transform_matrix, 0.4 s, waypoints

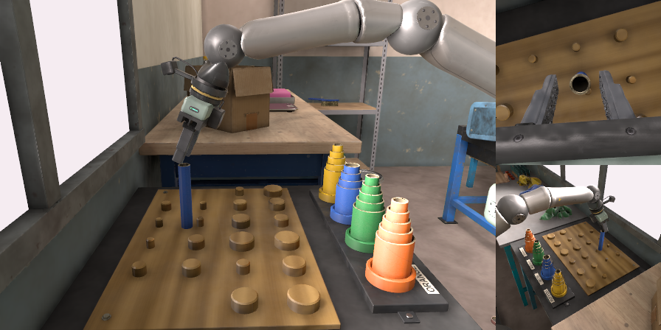R 824 -22 165, 40 -7 -91, -17 -98 0, 42. Base. Camera 723 696 363, -4 -95 -30, -100 4 0
matrix: 0.901 -0.174 0.397 0.824 -0.158 -0.985 -0.073 -0.022 0.404 0.003 -0.915 0.165; gripper: 0.042
base: 0.000 0.000 0.000

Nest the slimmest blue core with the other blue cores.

matrix: 0.901 -0.174 0.398 0.823 -0.158 -0.985 -0.074 -0.023 0.405 0.003 -0.914 0.142
